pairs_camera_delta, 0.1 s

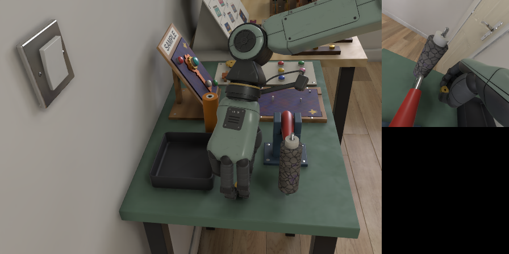R 100 110 700, 11 80 58, -42 57 -71, 16, tips 20 39 148, 31 73 149, 8 75 149, -14 51 68. Base. Camera 530, -10 -81 -58

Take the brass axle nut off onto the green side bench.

position x=+0 y=+4 z=+2 rotation rx=-0.1 ry=-0.3 rz=+0.4 grip=-14 thumb thumb_x=+0 thumb_y=+1 thumb_z=-1 index index_x=+0 index_y=+0 index_z=+0 middle middle_x=+0 middle_y=-1 middle_z=+0 ring ring_x=+0 ring_y=-1 ring_z=+0 | base forward=+0 left=+0 turn_left=+0.0
